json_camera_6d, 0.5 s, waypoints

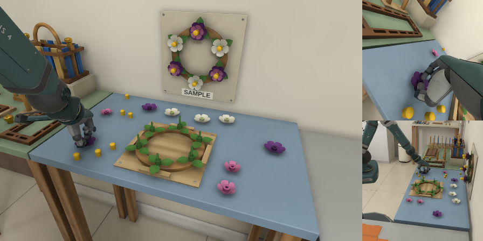R -272 64 655, 2 85 53, 1 -53 85, 3, tips 18 33 106, 19 59 108, 7 44 68. Base. Camera 407, 2 -85 -52
{"arm": {"position": [-0.272, 0.064, 0.655], "rotation": [-1.000, 0.014, 0.022, 0.011, -0.527, 0.850], "gripper": 0.003, "thumb": [0.018, 0.033, 0.106], "index": [0.019, 0.059, 0.108], "middle": [0.007, 0.044, 0.068]}, "base": [0.000, 0.000, 0.000]}

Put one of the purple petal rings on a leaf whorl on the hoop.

{"arm": {"position": [-0.209, 0.040, 0.629], "rotation": [-0.988, -0.061, 0.140, 0.151, -0.519, 0.841], "gripper": 0.000, "thumb": [0.018, 0.035, 0.105], "index": [0.019, 0.055, 0.106], "middle": [0.007, 0.044, 0.065]}, "base": [0.000, 0.000, 0.000]}
